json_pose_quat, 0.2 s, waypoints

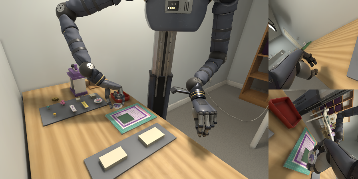R 259 -276 78, 42 26 -87, -47 88 3, 29, tips 15 15 124, 15 75 125, 6 43 69, -10 41 61, -21 40 55. L 444 71 74, 48 1 -88, -88 4 -48, 13, tips 15 -33 125, 24 -60 126, 6 -60 125, -10 -41 66, -21 -39 60. Base. Camera 883 -200 477, -89 1 -45, 0 100 2
{"right": {"position": [0.259, -0.276, 0.078], "rotation": [0.243, -0.232, 0.939, 0.078], "gripper": 0.029, "thumb": [0.015, 0.015, 0.124], "index": [0.015, 0.075, 0.125], "middle": [0.006, 0.043, 0.069], "ring": [-0.010, 0.041, 0.061], "little": [-0.021, 0.040, 0.055]}, "left": {"position": [0.444, 0.071, 0.074], "rotation": [0.181, -0.673, 0.697, -0.167], "gripper": 0.013, "thumb": [0.015, -0.033, 0.125], "index": [0.024, -0.060, 0.126], "middle": [0.006, -0.060, 0.125], "ring": [-0.010, -0.041, 0.066], "little": [-0.021, -0.039, 0.060]}, "base": [0.000, 0.000, 0.000]}

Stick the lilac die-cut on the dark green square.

{"right": {"position": [0.267, -0.259, 0.073], "rotation": [0.253, -0.154, 0.954, 0.058], "gripper": 0.014, "thumb": [0.015, 0.020, 0.124], "index": [0.016, 0.071, 0.125]}, "left": {"position": [0.444, 0.072, 0.074], "thumb": [0.015, -0.032, 0.125], "middle": [0.006, -0.061, 0.125]}}
